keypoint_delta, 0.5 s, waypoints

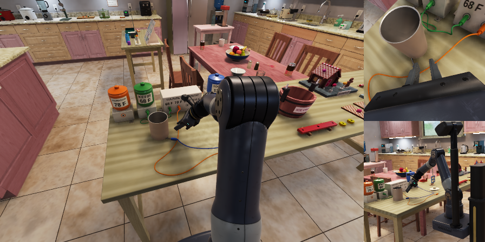R -18 520 587, -59 77 24, 35 -2 94, 27. Base. Head -14 40. Camera 588, 0 64 77, 100 0 0

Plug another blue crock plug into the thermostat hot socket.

R503505480497498467479499472 B500500500 E499500
